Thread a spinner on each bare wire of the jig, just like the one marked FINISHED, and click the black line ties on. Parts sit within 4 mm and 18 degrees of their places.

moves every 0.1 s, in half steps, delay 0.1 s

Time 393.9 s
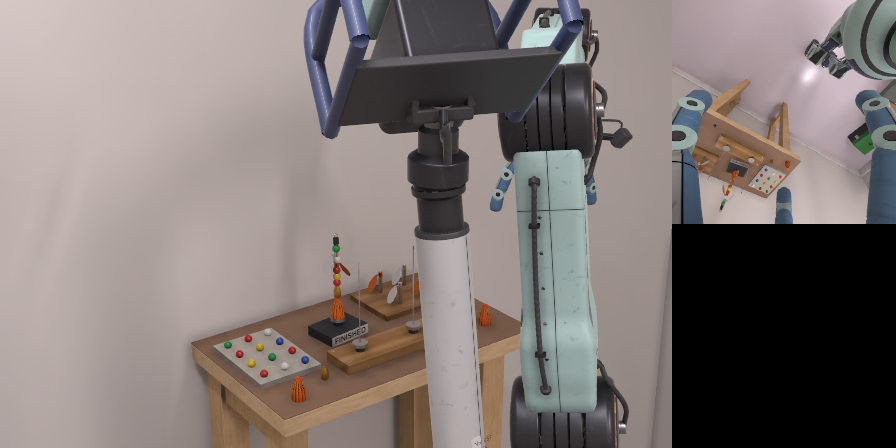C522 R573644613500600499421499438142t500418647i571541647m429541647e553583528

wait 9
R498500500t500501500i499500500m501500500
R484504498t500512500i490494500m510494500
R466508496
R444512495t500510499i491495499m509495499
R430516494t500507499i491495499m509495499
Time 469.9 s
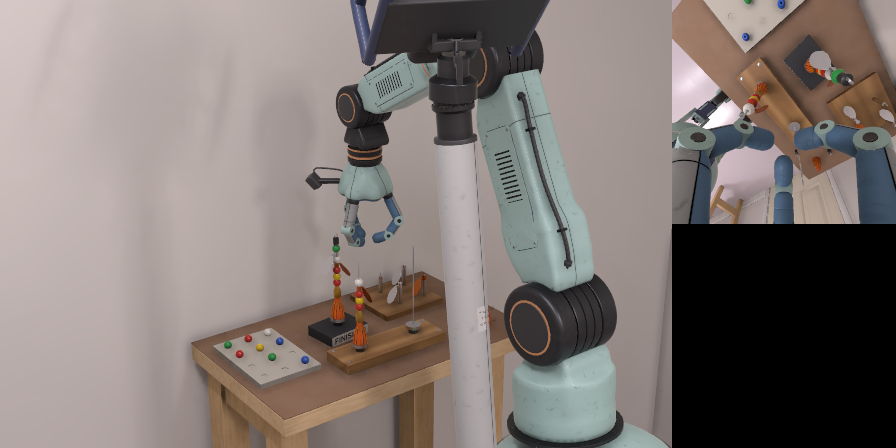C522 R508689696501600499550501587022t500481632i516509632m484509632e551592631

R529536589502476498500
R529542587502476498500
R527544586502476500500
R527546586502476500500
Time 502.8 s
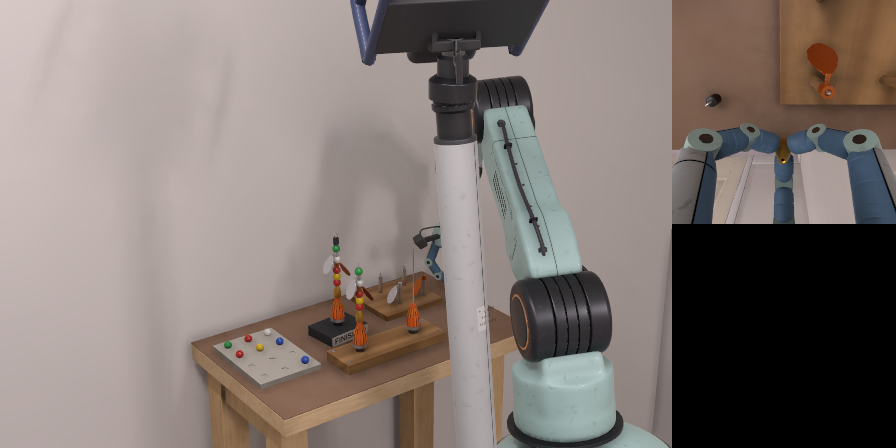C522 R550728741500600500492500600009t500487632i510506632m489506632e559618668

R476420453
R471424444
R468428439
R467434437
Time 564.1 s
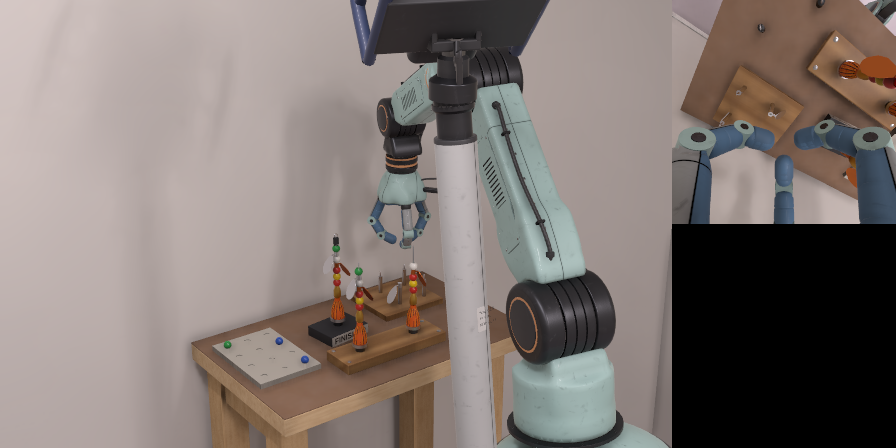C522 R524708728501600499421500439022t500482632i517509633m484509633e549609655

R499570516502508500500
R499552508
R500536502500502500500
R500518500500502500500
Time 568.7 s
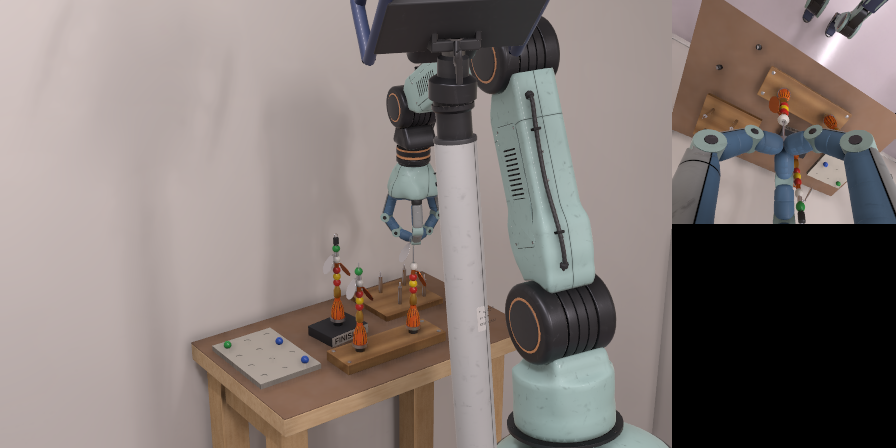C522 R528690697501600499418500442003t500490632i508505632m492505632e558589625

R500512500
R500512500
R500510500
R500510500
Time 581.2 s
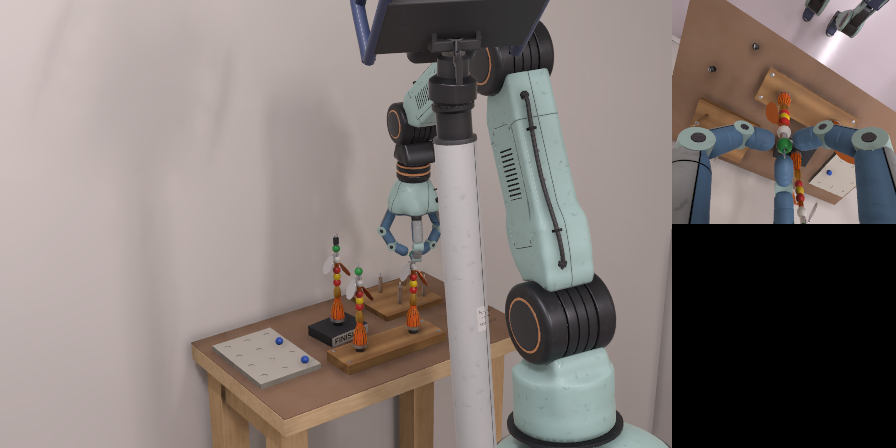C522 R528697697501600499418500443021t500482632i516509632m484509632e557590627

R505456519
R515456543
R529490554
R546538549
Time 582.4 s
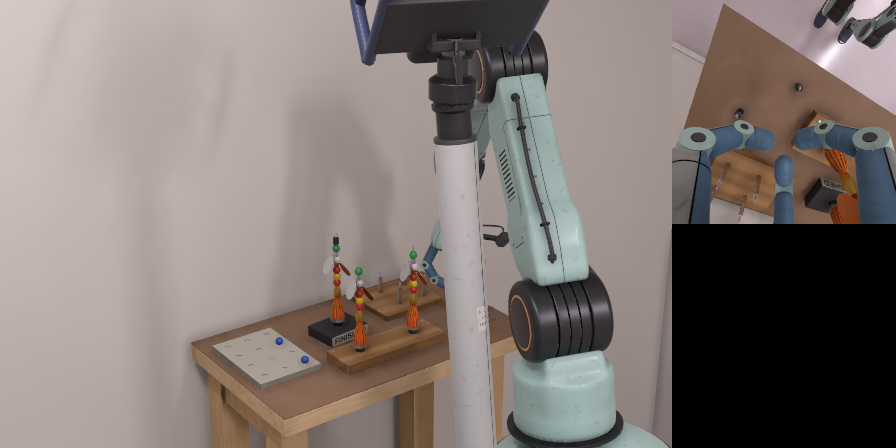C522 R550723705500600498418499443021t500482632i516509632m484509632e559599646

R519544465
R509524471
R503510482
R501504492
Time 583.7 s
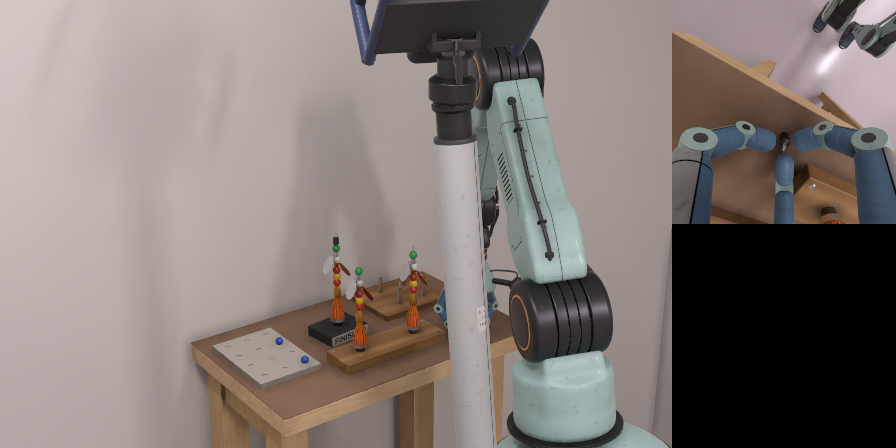C522 R554738698500600499418500443019t500483632i515509632m485509632e559602651

R500510500
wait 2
Rt500501500i498499500m501499500
Rt500504500i496497500m504498500
R500502500
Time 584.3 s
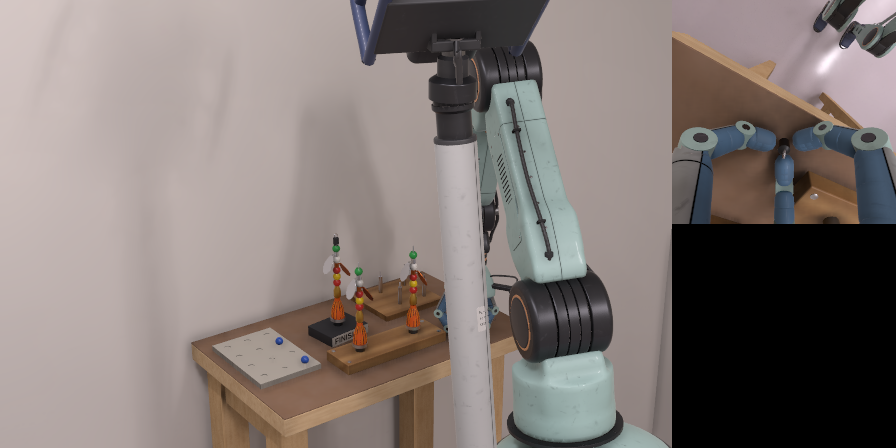C522 R554739698500600499418500443018t500483632i514509632m485509632e558603652

Rt500504500i496497500m504498500
R500500500t500504500i496498500m504497500
Ri496498500
Rt500500499i498499499m501499499
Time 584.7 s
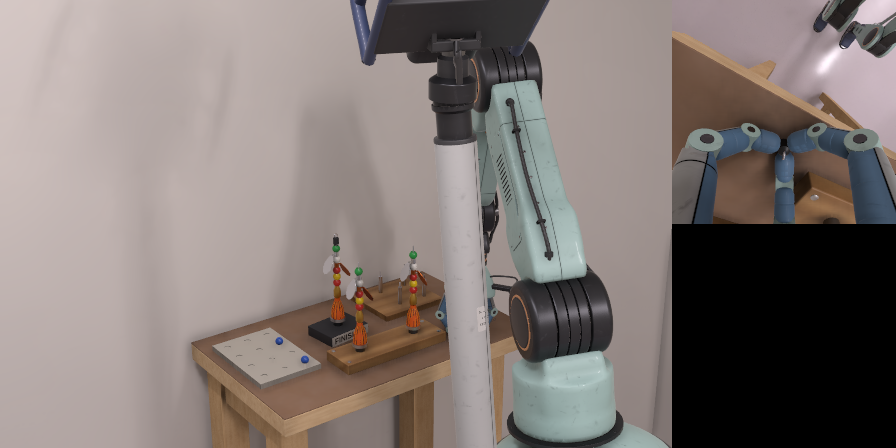C522 R554739698500600499418500443008t500488632i511506633m489506633e558603652

Rt500506495i490494492m509495492
Rt500512490i483490484m517491484
Rt500515489i481489481m519489482
Rt500514490
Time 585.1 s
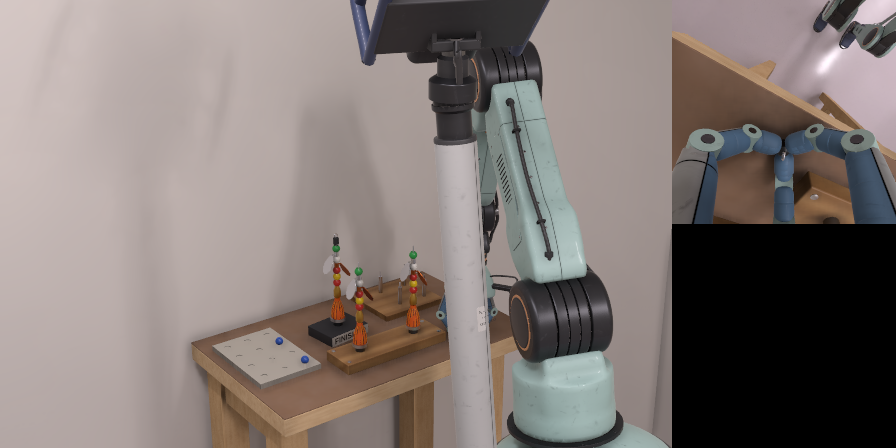C522 R554739698500600499418500443006t500489631i509505632m490506631e558603652

R500486502i481489483
R497464504t500513490
R495440507
R490422512
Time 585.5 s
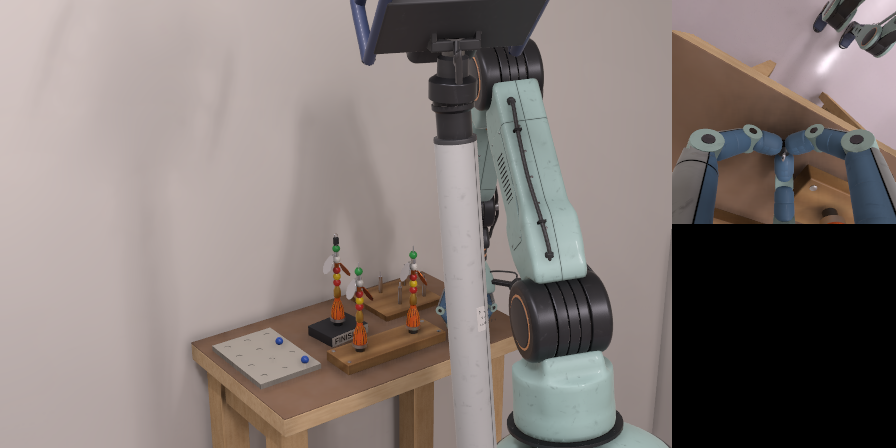C522 R553734699500600499418500443006t500489631i509505632m490506631e559600647

R483406517
R477398516
R469396513
R462398509
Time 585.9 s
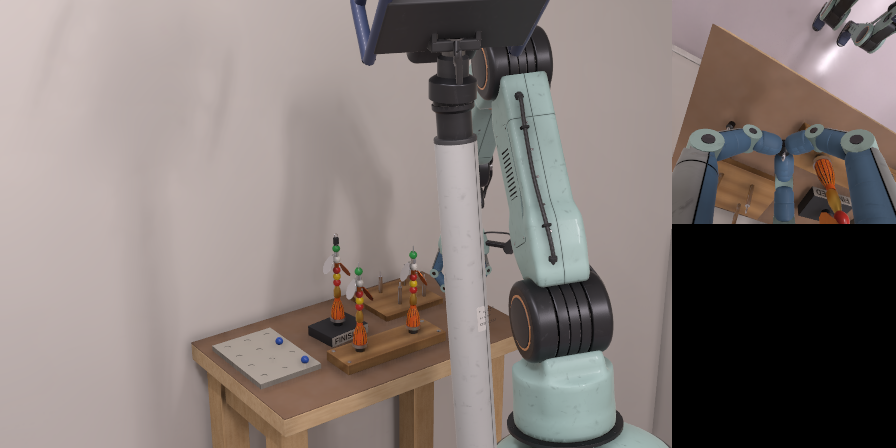C522 R549714702501600499418500443006t500489631i509505632m490506631e560593636

R450404505
R439410501
R428422491
R418434483
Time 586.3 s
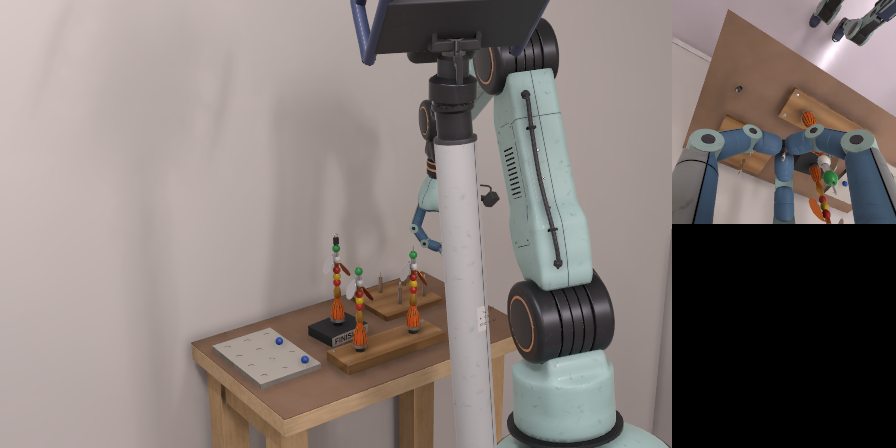C522 R538693703501600499418500443006t500489631i509505632m490506631e559590628

R409452473
R402466466
R403484454
R406502444
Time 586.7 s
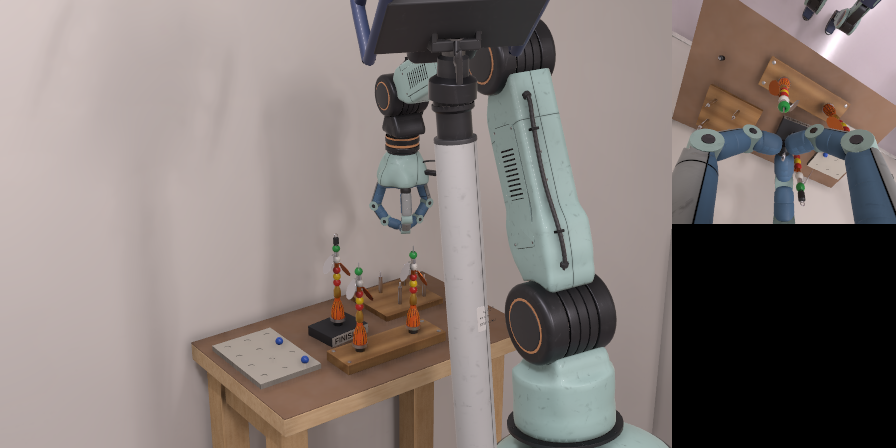C522 R518684697501600499418501443006t500489631i509505632m490506631e555589625

R426514440
R448522440
R473520448
R491516460
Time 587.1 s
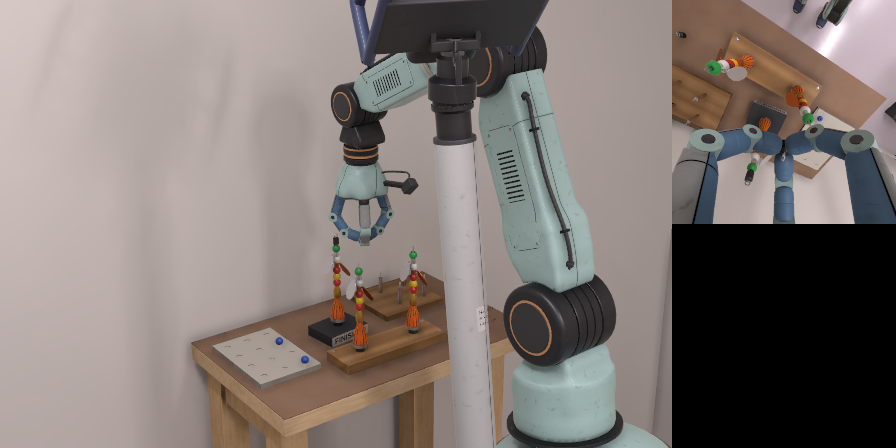C522 R503687684501600500418501443006t500489631i509505632m490506631e553589621

R500508478
hold
hold
hold
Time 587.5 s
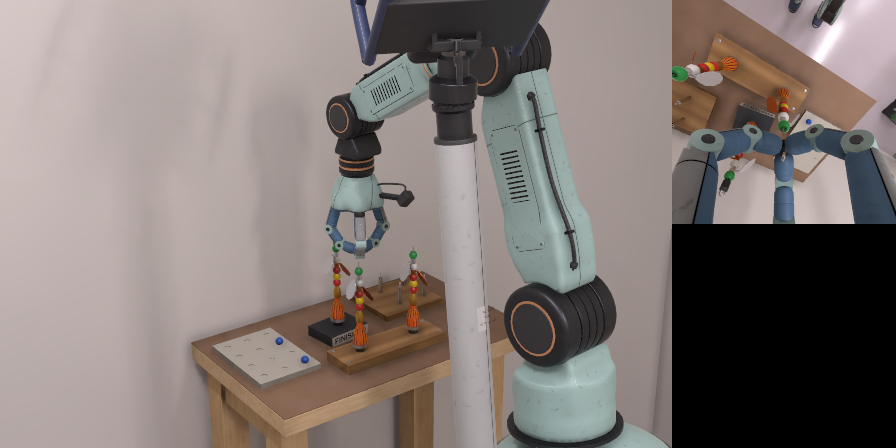C522 R503688680501600499418500443006t500489631i509505632m490506631e554588620

R502504500
R502508500
R500512500
R500512500
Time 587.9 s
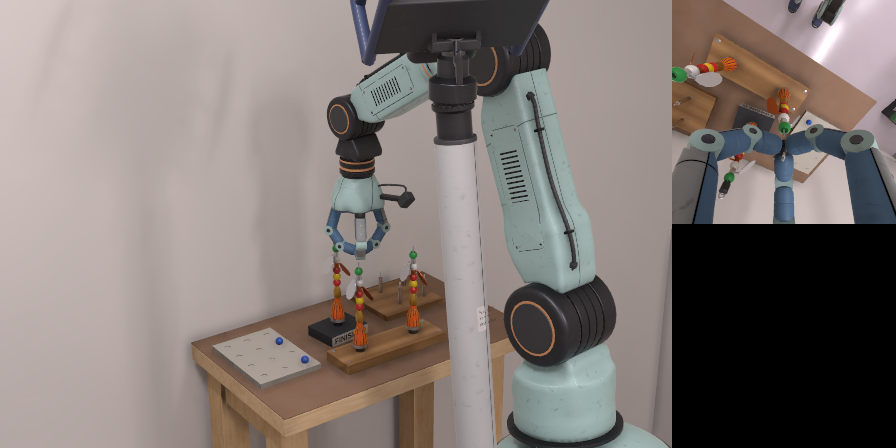C522 R503689680501600499418500443006t500489631i509505632m490506631e553588621

R500512500i482488482m519490484
R500510500
R500510498
R500512498
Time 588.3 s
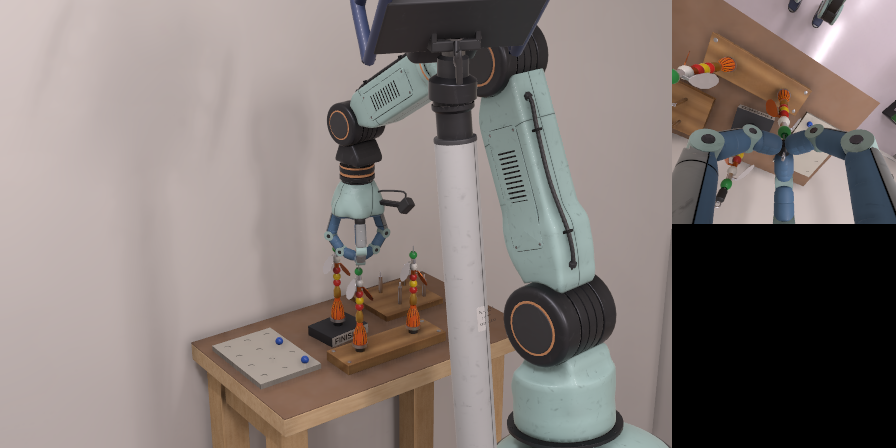C522 R503692680501600499418500443006t500489631i509505632m490506631e553589621

R500510500
hold
hold
hold
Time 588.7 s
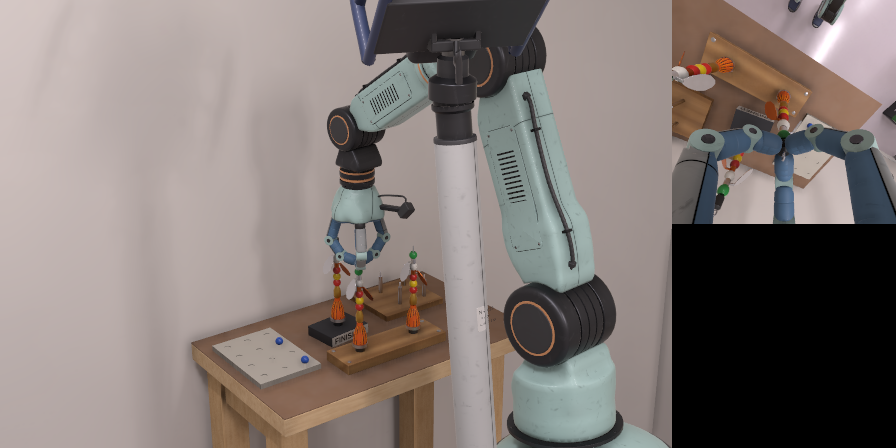C522 R503693680501600499418500443006t500489631i509505632m490506631e553589622

R500502500
R500506500
R500506500
R500506500
R500510500
R500512500
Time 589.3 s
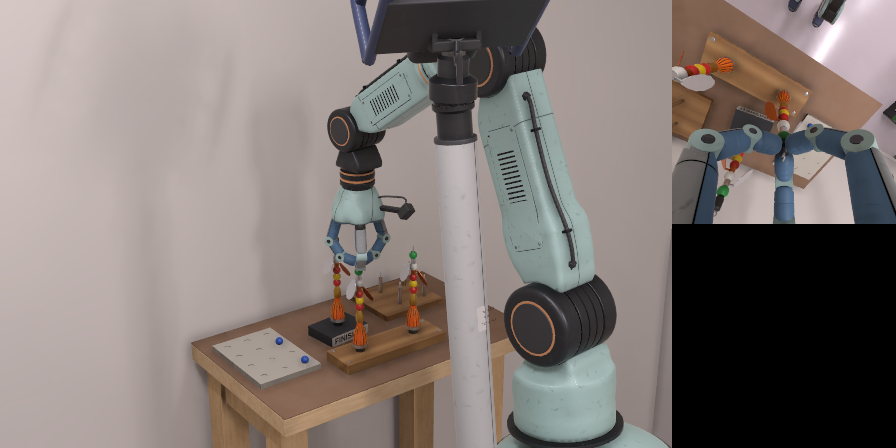C522 R503694680501600499418500443006t500489631i509505632m490506631e552589622

R500512500
R500512500
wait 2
R500508500
R500504500
R500500500
R500498500
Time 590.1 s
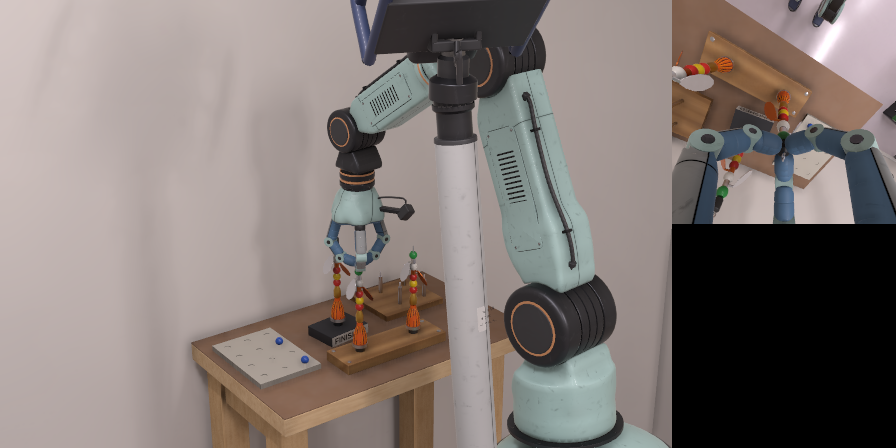C522 R503694680501600499418500443006t500489631i509505632m491506631e552589622

hold
R500498500
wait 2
Rt500507495i490494492m510495493
Rt500500499i499500500m501500500
Rt500498500i502501500m498501500
R500498500t500496500i504502500m496502500
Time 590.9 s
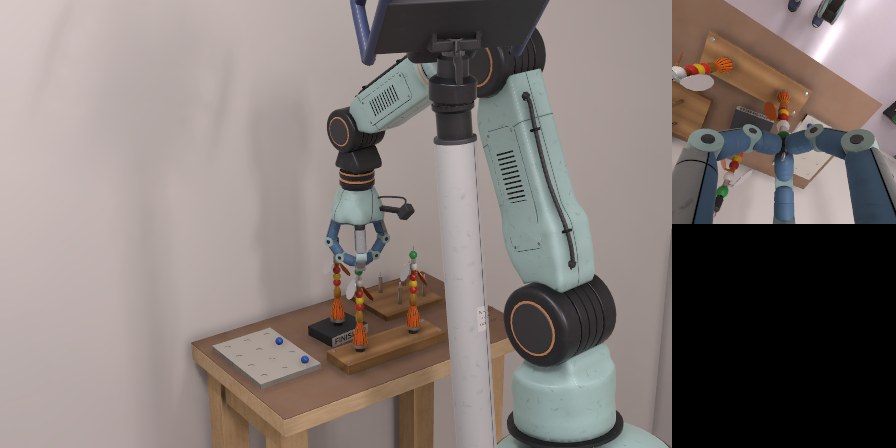C522 R503694680501600499418500443007t500488631i510505632m490506632e552589622

Rt500494500i506504499m495503499
Rt500494500i506504500m495503500
Rt500497501i504503501
Rt500499501m498501501
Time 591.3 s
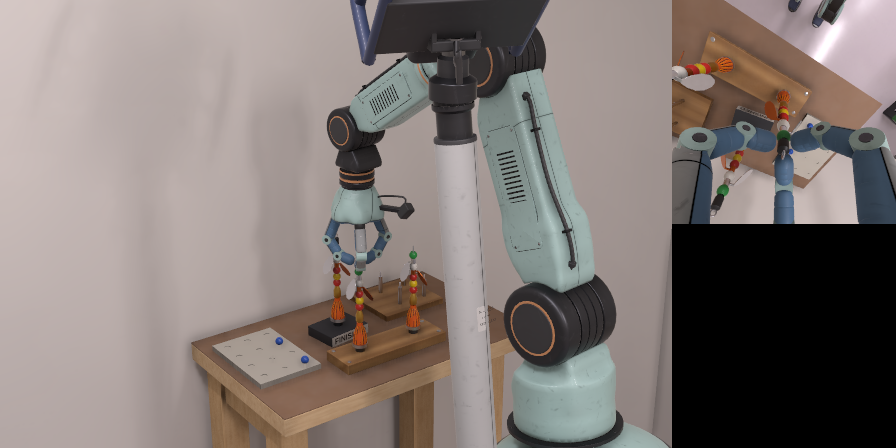C522 R503694680501600499418500443020t500481631i516509632m485509631e552589622

R502490500
R502472500
R514462513
R539464531
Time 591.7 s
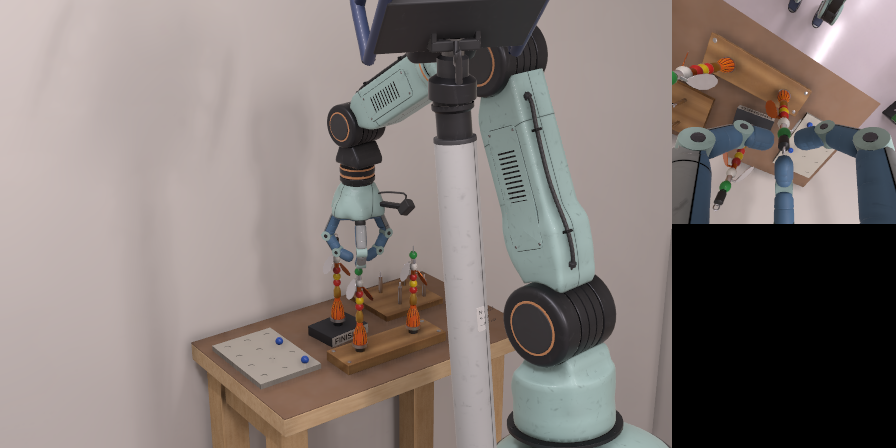C522 R504690680501600499418500443022t500481632i516510633m484509632e554588620

R560474549
R571486559
R574494564
R576502564
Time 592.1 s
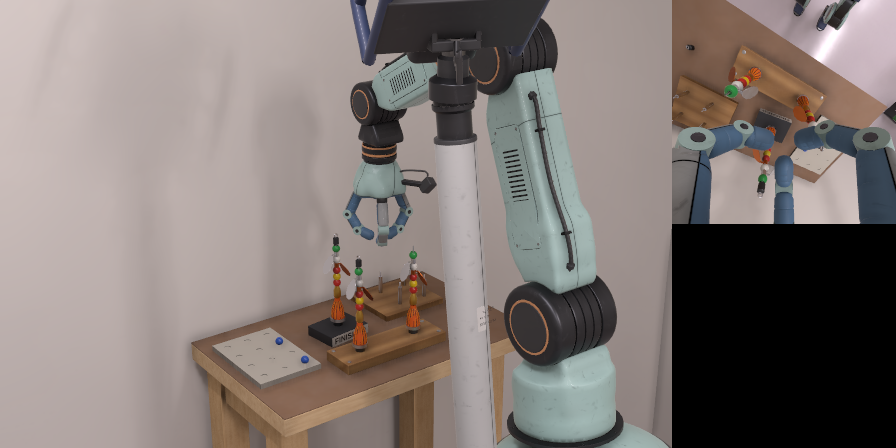C522 R517685691500600499418500443022t500481632i516510633m484509632e557588623

R576512563
R576520563
R572530562
R567538559
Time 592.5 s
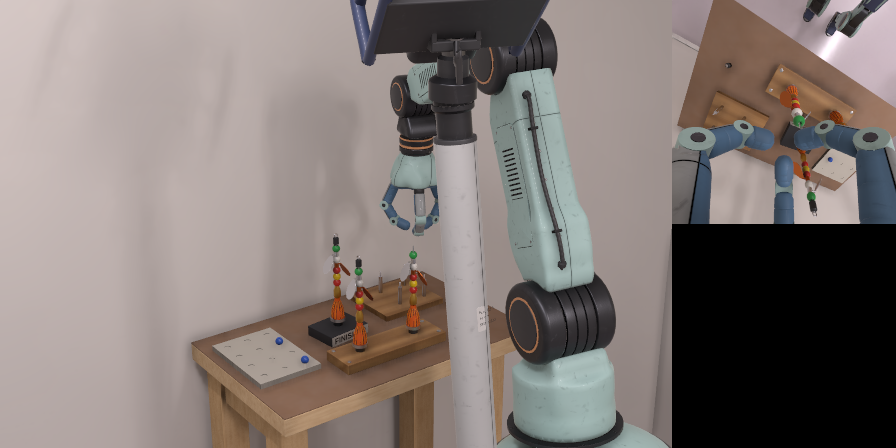C522 R533688705500600498418499443022t500481632i516510633m484509632e558591631

R563550554
R560562549
R551572542
R542580536
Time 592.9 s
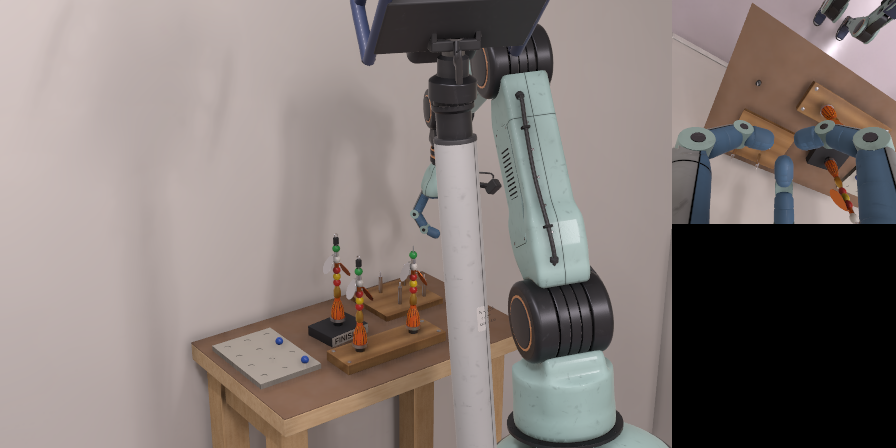C522 R546700716500600498418499443022t500481632i516510633m484509632e560596643

R533588528
R525594521
R518588513
R511580508
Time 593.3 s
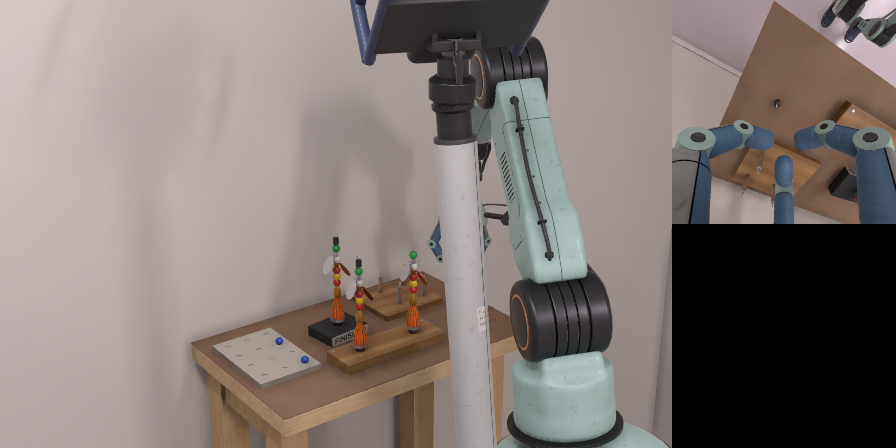C522 R553719722500600498418499443022t500481632i516510633m484509632e560605654

R505562505
R502544502
R500524500
R498510500
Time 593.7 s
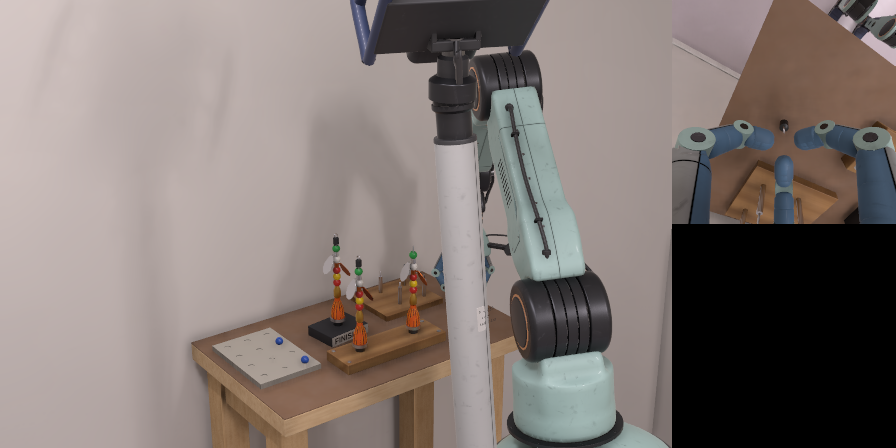C522 R554731722500600499418499443022t500481632i516510633m484509632e560609659

hold
R500500500
hold
R500506500t500502499i498499499m502499499
R500516500t500504498i495497497m504498498
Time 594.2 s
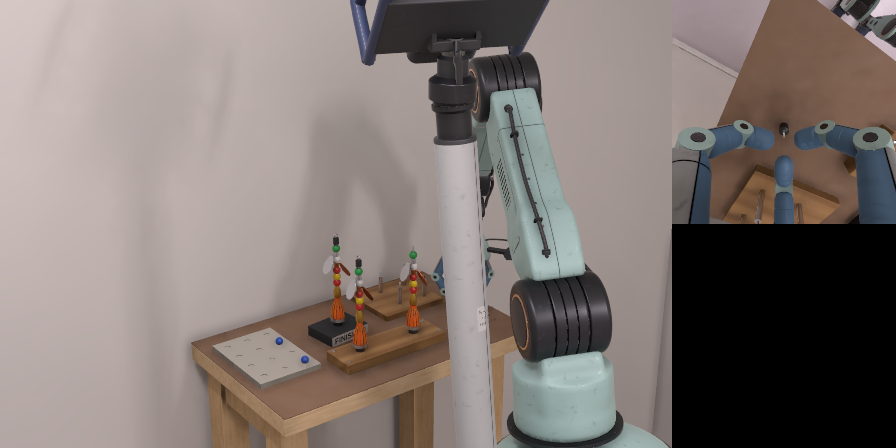C522 R554732723500600499418500443022t500481632i516510633m484509632e560609660

R500526500t500501500i498499499m501499500
R500530500t500503499i496498498m503498498
R500528500t500499502i502501502m499501502
R500520498t500499501
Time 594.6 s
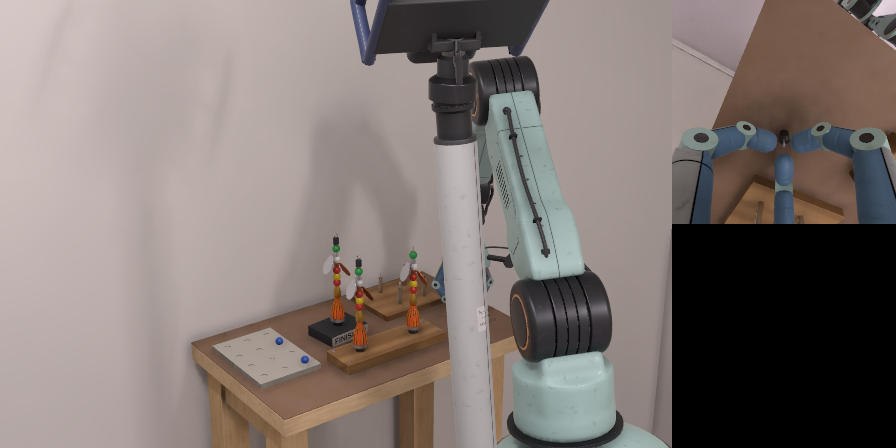C522 R554738722500600499418500443015t500484631i513508631m486508631e559612663

R500512500
hold
hold
hold
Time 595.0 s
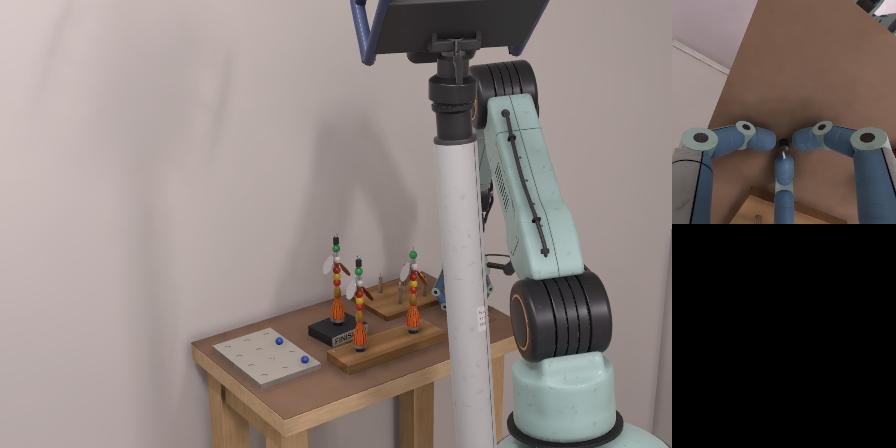C522 R554740722500600499418500443019t500483633i515509633m485509633e559613663

Rt500505500i496497500m505497500
hold
Rt500505500i495497500
Rt500504500i495498500m505497500
Rt500502500i499500500m503498500
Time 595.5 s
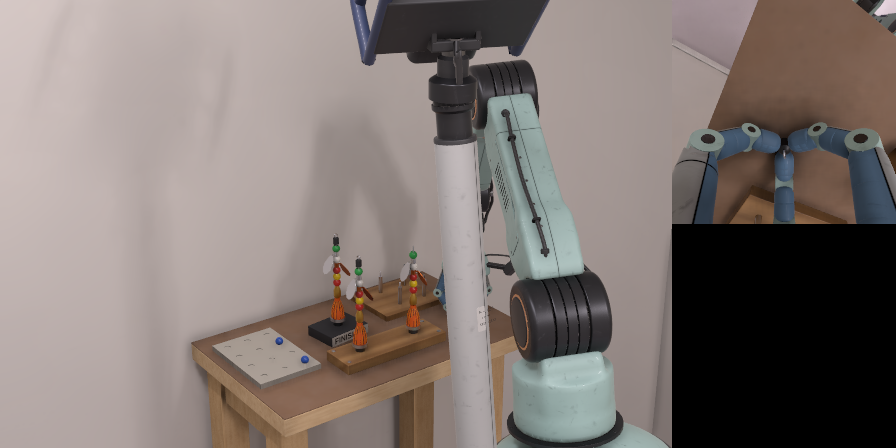C522 R554740722500600499418500443008t500488633i511506633m490506633e559613663

Rt500505496i492496493m508495493
Rt500510491i485491486m515491485
Rt500515488i479488480m520488479
R500490500i481489483m519489482
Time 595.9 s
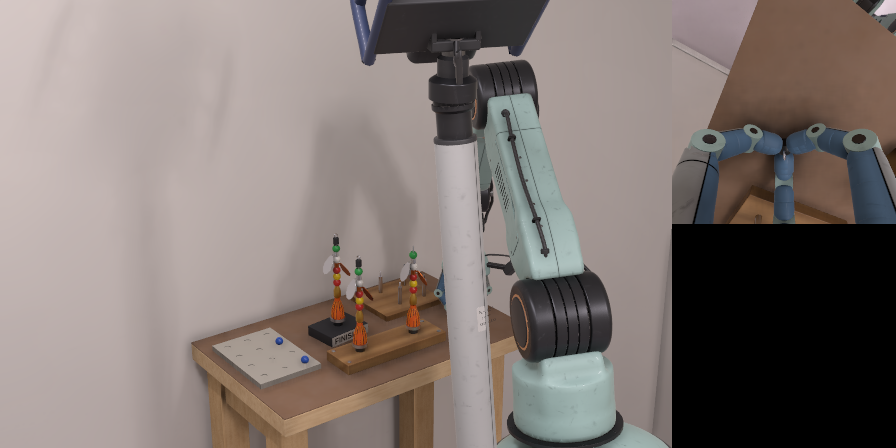C522 R554740722500600499418500443006t500489631i510506631m491505632e559613663

R498474498t500514490
R495452493
R486434487
R477422480
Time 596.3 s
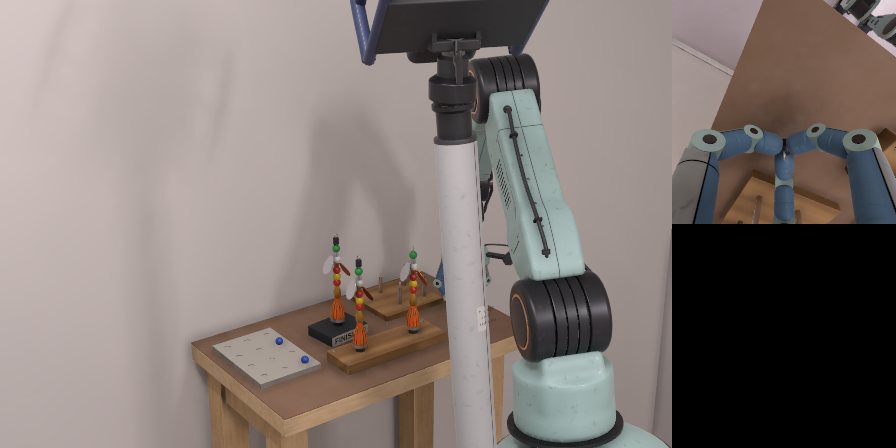C522 R553730721500600499418500443006t500490631i510506631m491505632e559608658

R472418473
R468416466
R464418463
R460420462
